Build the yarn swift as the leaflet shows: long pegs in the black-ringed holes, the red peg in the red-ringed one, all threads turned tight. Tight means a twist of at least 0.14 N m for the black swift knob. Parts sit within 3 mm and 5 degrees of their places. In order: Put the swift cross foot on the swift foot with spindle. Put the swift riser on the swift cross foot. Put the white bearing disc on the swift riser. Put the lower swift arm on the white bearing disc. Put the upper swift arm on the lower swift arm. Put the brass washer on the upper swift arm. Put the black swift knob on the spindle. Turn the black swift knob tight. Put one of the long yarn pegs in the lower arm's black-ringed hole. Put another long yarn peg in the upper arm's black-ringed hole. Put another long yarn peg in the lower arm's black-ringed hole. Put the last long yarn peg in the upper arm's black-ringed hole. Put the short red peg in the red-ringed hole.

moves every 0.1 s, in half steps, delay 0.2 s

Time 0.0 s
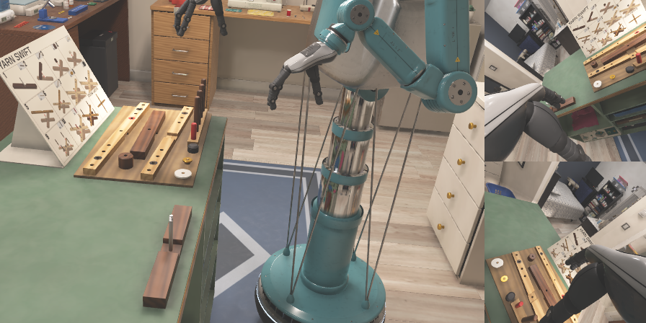C527 R480572579500600500405500468096t515488623i521606624m504606625e502543658 L538593515500600500595500532096t515512623i521394624m504394625e623581516

hold
B501501496
B503504485
B505509471
B508513457
B511516446
B513518438
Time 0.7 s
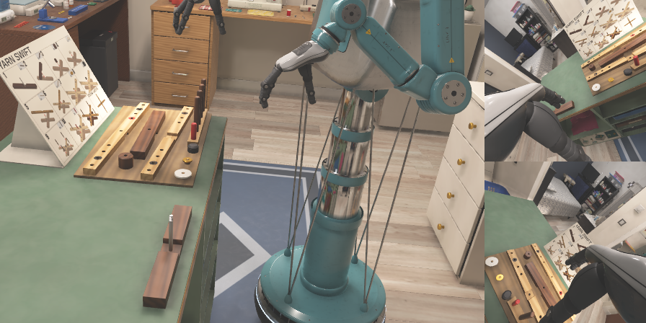C527 R478572585500600500403500476096t515488623i521606624m504606625e506543662 L530592517500600500597500524096t515512623i521394624m504394625e615581511

B514520432
B514521429
B514520429
B514519433
B512518439
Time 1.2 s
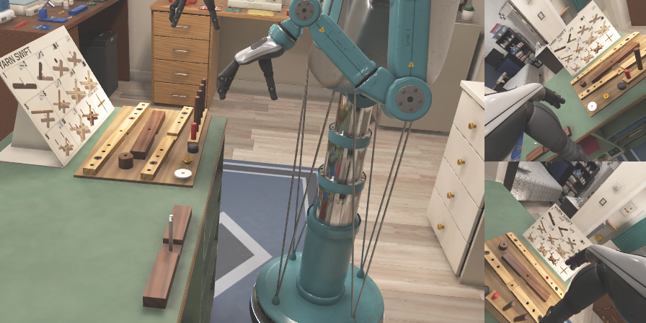C527 R474572603500600500400500502096t515488623i521606624m504606625e520543671 L506593524500600500600500498096t515512623i521394624m504394625e587581496

B510515449
B508511461
B505507474
B502503488
hold
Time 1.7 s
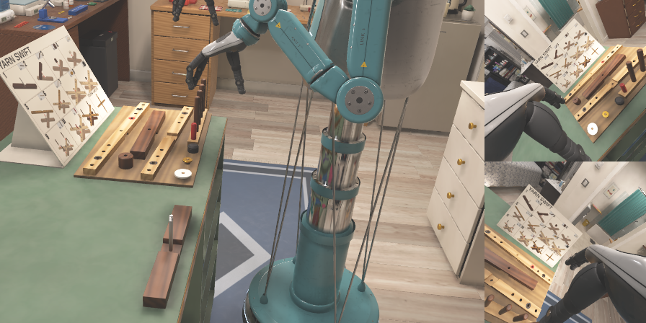C527 R473572617500600500402500520096t515488623i521606624m504606625e531543675 L491593533500600500598500480096t515512623i521394624m504394625e565581491

hold
hold
hold
hold
R500504500e501510497 L500504500
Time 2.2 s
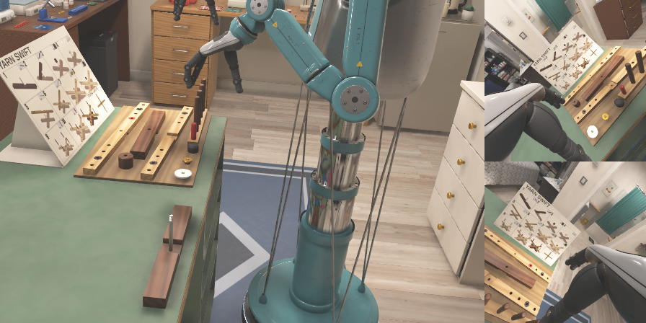C527 R473572617500600500402500520096t515488623i521606624m504606625e531543675 L491593533500600500598500480096t515512623i521394624m504394625e565581491

R500514500e504530492 L500514500e500514500
R500526500e503548490 L498528501e497524499
R500538500e502560489 L498540501499500498500e497536497
R500546500e502568489 L498550501e499540498
R500556500e504572488 L500560500499500498500e506542500
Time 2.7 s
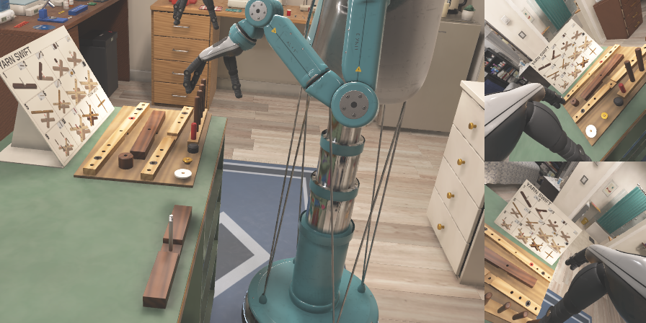C527 R473577617500600500402500520096t515488623i521606624m504606625e532552673 L491598533500600500598500480096t515512623i521394624m504394625e565586491

R500554500500500500500e503566490 L500558500499500498500e504542501
R500546500e499560492 L498552501499500498500e500542500
R500542500e497556492 L498548501499500498500e498542501
R500542500e498556494 L500548500499500498500e498542501
R500544500e498556494 L500550500501500496500e498542501
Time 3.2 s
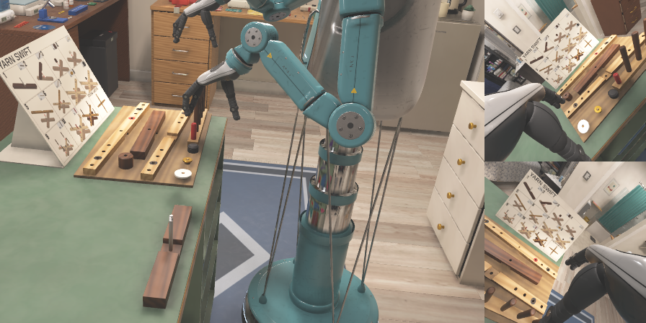C527 R473591617500600500402501520096t515488623i521606624m504606625e533569671 L491613533502600499598498480096t515512623i521394624m504394625e566597491

R500542500e497554492 L500548500e496542501
R500542500e495554493 L497548499499500498500e496542501
R500544500e495556493 L498550501499500498500e498542501
R500544500e497556492 L498552501499500496500e498542501
R500538500e495552493 L500548500e496540501
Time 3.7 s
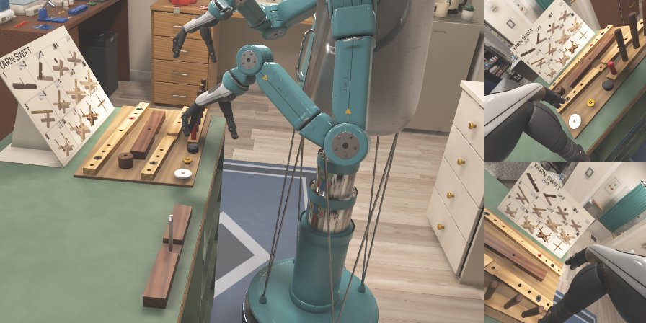C527 R473602617500600500402500520096t515488623i521606624m504606625e532584669 L491626533505600499598495480096t515512623i521394624m504394625e565609491

R500540500e495554493 L500548500499500496500e498540501
R500540500e495554491 L500548500e497540499
R500540500e495556491 L498548501499500496500e496542499
R500540500e495556491 L500550500e496542501
R500542500e496558489 L500552500501500496500e496542501
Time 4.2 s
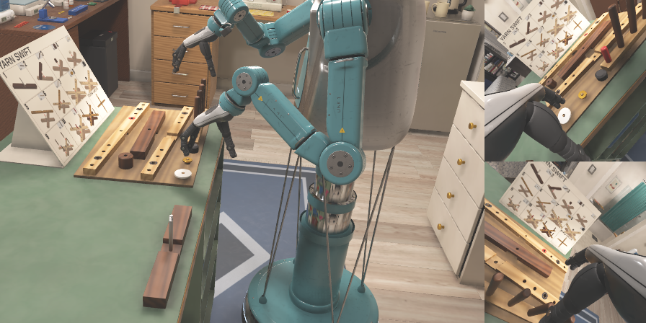C527 R473613617500600500402500520096t515488623i521606624m504606625e531599667 L491639533508600498598492480096t515512623i521394624m504394625e564619491

R500536500e495558487 L500548500501500496500e494542502
R500528500e490554484 L498536501e490540501
R500516500e495540485 L498522501e492528501
Re500520487 L501514496
R499500498
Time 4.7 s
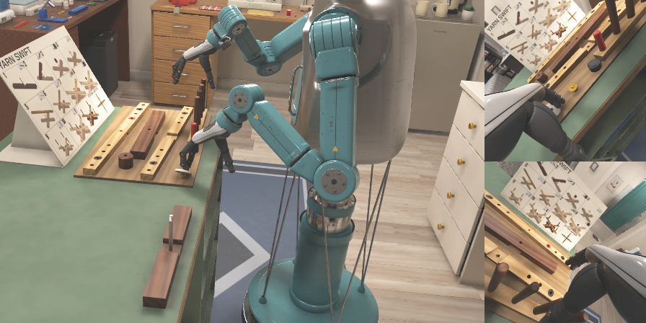C527 R473621618500600500402500520096t515488623i521606624m504606625e530613664 L490649534509600498597491479096t515512623i521394624m506394625e563630491

hold
hold
Lm499501500
L500504500499500498500
hold
Li501500500m500501501
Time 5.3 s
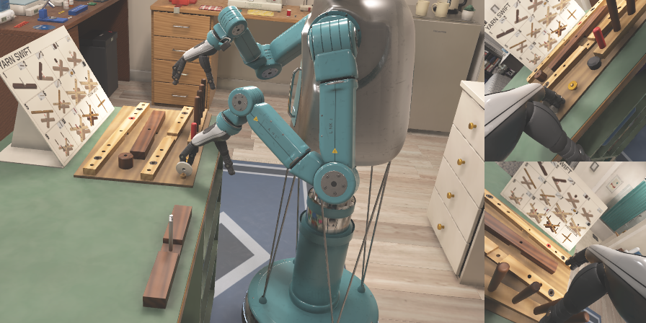C527 R473621617500600500402500520096t515488623i521606624m504606625e530613663 L491649533510599498597490480096t515512623i521394624m504393625e563629491

Li502500500m501500501
Li502500500m502500501
Lm502500500
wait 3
R504492518 L488496515t500499500i501503501m501502500
R511482537 L473490531500498500500t500494501i501510501m501508500
R517470562 L449480549501496502500t500489501i500514501m500513500
